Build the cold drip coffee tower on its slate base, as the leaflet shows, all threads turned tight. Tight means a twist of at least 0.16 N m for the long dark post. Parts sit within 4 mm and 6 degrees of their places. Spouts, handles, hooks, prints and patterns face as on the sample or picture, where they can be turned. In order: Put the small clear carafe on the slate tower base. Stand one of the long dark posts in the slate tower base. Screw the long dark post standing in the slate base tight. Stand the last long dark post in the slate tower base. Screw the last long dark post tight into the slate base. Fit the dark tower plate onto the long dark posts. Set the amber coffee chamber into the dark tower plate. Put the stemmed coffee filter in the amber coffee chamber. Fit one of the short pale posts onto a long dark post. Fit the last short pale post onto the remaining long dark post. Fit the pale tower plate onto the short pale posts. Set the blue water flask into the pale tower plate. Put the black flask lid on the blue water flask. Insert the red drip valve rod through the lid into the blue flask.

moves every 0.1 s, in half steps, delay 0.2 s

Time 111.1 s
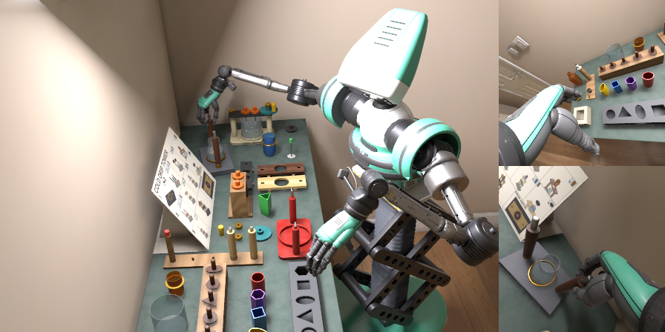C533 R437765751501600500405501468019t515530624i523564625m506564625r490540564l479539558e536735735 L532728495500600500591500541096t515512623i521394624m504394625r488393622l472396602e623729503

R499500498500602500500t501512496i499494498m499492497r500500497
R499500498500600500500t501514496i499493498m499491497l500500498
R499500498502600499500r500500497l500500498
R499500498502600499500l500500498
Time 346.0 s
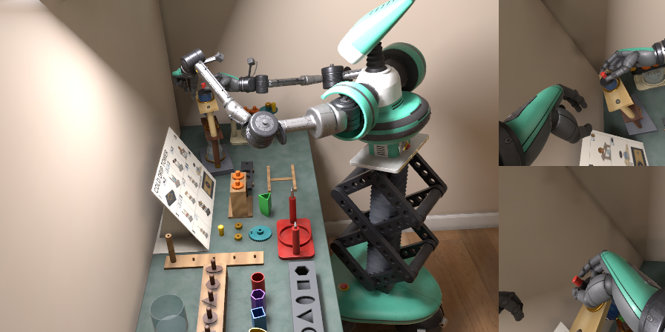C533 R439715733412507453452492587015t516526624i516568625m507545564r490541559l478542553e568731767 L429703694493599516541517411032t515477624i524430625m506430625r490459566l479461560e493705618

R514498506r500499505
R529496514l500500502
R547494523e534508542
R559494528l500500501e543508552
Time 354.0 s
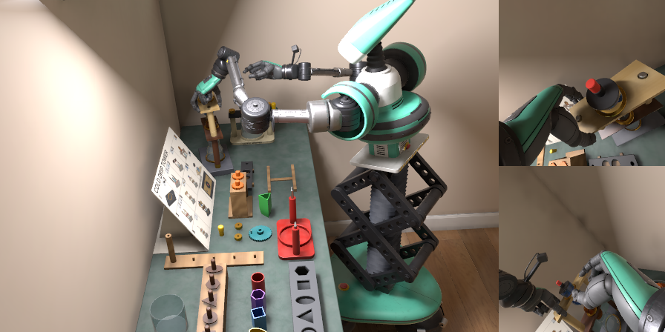C533 R482711746412507453452492587017t515524624i515569625m507543573r490540566l478539559e601739792 L441729716505600501598495520069t515495625i523411625m506411625r491460558l479461553e488705643

L502500501501500502500
L504500501499500504500
L506498500499502504500t500482499r500499499l500499499
L507498502499502504500
L505500503499502504500
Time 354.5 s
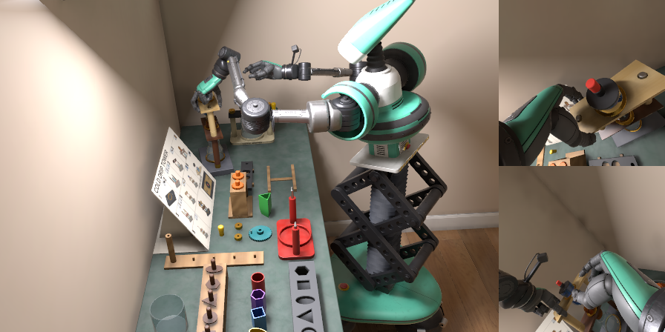C533 R482711746412507453452492587017t515524624i515569625m507543573r490540566l478539559e601739792 L441729716503600501598497520069t515495625i523411625m506411625r490459557l479460552e488705643

L504500501
L504500501501502502500
hold
hold
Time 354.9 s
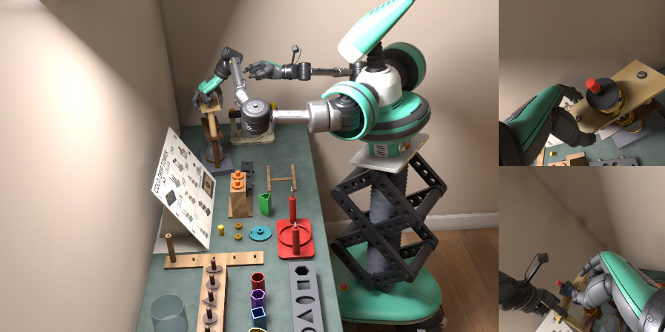C533 R482711746412507453452492587017t515524624i515569625m507543573r490540566l478539559e601739792 L442729717500600500598500519069t515495625i523411625m506411625r490458556l478459551e488705642

hold
Lt500491500i500505500m500505500
Lt500499500i500500501m500500501
Lt500501500i500499500m500499500
Lt500501500i500499500m500499500
Lt500502500i500498499m500498499
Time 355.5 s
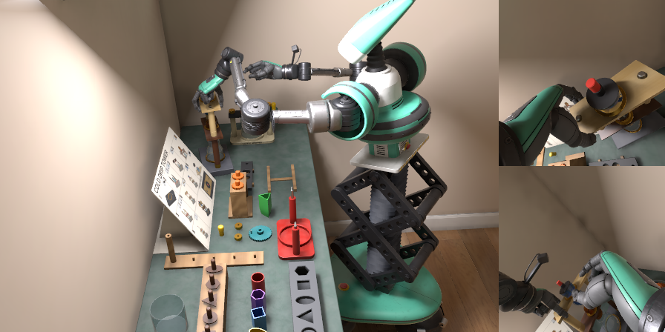C533 R482711746412507453452492587017t515524624i515569625m507543573r490540566l478539559e601739792 L442729717500600501598500519072t515497625i523409626m506410625r490458556l478459551e488705642

Lt500503500i500497500m500497500
Lt500507500i500493500m500493500r500500503l500500502
L502498499r500501504l500501503
Lr500503505l501503504
Lr500501506l501501505
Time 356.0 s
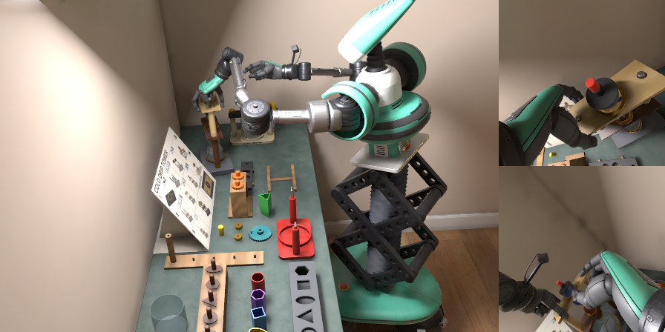C533 R482711746412507453452492587017t515524624i515569625m507543573r490540566l478539559e601739792 L442729717500600501598500518086t515503625i523402625m506403625r490458559l478459553e488705642

hold
Lr500499503l500500503
Lr500500502l500500502
hold
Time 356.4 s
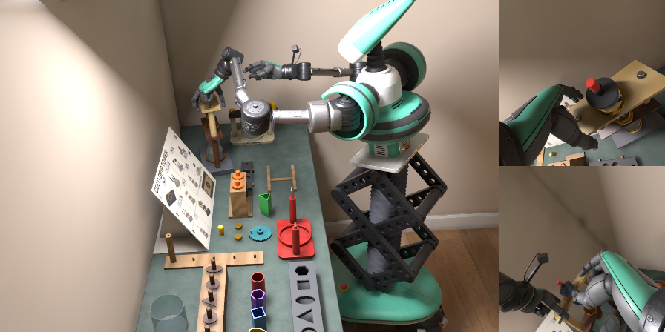C533 R482711746412507453452492587017t515524624i515569625m507543573r490540566l478539559e601739792 L442729717500600501598500518088t515504625i523401625m506402625r490460564l479461558e488705642

hold
L500482500
L500464500
L499456498
L501458491498504501500
L501458468498510501500
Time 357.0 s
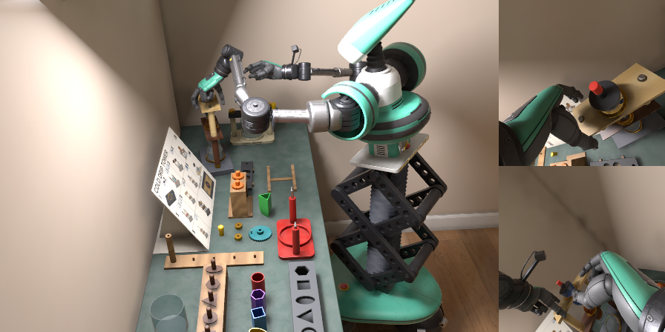C533 R482711746412507453452492587017t515524624i515569625m507543573r490540566l478539559e601739792 L442724717500600501598500518088t515504625i523401625m506402625r490460566l479461559e488703643

L500454446500518500500
L500450425500526500500
L499448415500530500500
L498450413500528500500
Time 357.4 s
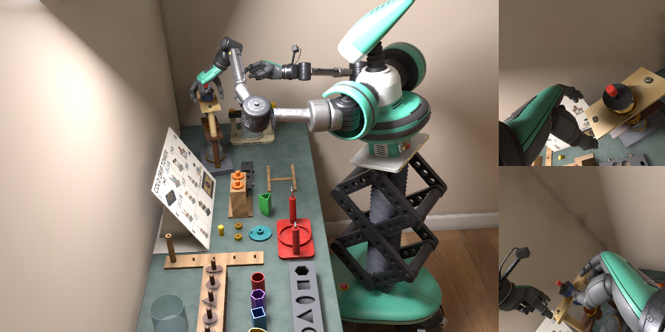C533 R482711746412507453452492587017t515524624i515569625m507543573r490540566l478539559e601739792 L442716711500600500599500511088t515504625i523401625m506402625r490460566l479461559e489701638

L498454417500524500500e520492429
L499464434500516500500e520492442
L499476454499510498500
L499488477
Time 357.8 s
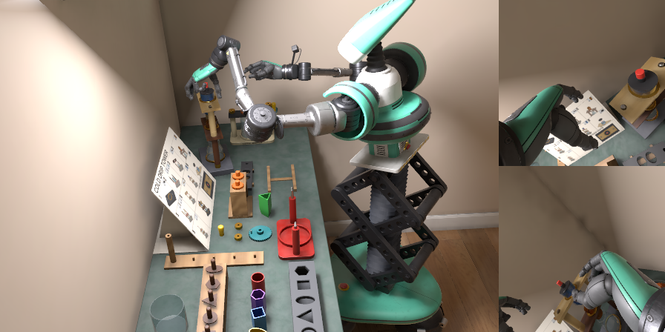C533 R482711746412507453452492587017t515524624i515569625m507543573r490540566l478539559e601739792 L442705690499600500599501489088t515504625i523401625m506402625r490460566l479461559e493700618

hold
L500500500498500501500
hold
hold
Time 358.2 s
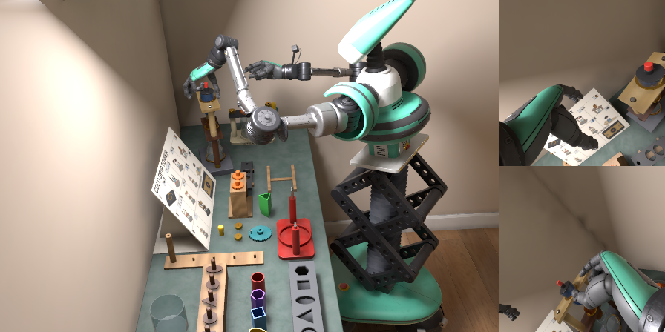C533 R482711746412507453452491587017t515524624i515569625m507543573r490540566l478539559e601739792 L442703686500600500599500486088t515504625i523401625m506402625r490460566l479461559e494700616

hold
hold
hold
hold
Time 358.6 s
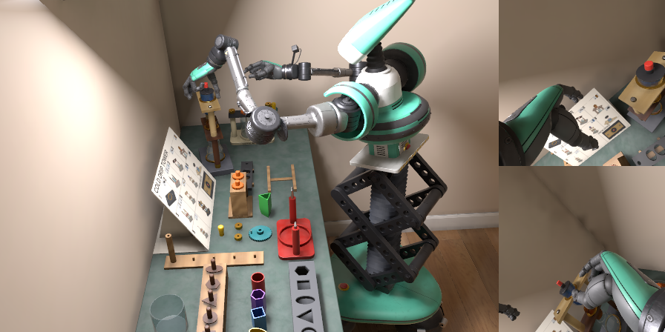C533 R482711746412507453452492587017t515524624i515569625m507543573r490540566l478539559e601739792 L442703686500600499599500486088t515504625i523401625m506402625r490460566l479461559e494700616

hold
hold
hold
hold
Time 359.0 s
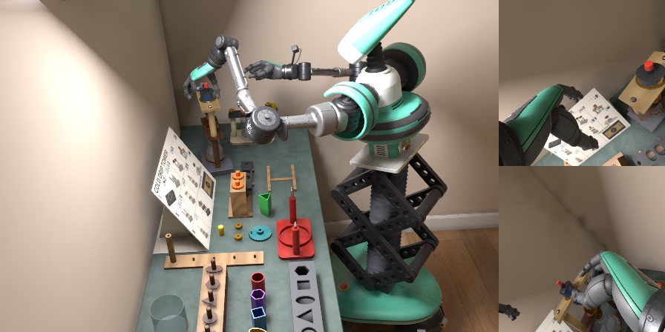C533 R482711746412507453452492587017t515524624i515569625m507543573r490540566l478539559e601739792 L442703686500600499599500486088t515504625i523401625m506402625r490460566l479461559e494700616

done
